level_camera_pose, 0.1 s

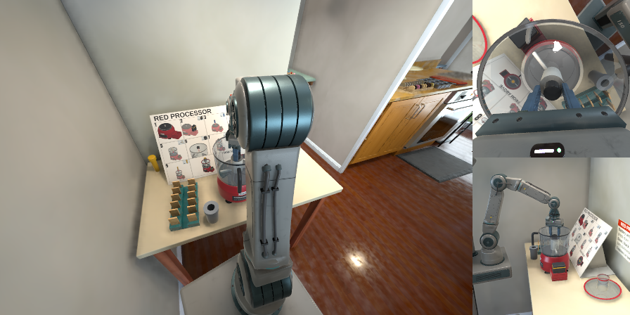R 4 452 536, -1 100 1, -24 1 -97, 43. Base. Camera 684, 0 66 75, 100 0 0
R501613384499600501476501403043 B500500500

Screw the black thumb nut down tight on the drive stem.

R501613384500600501526501403043
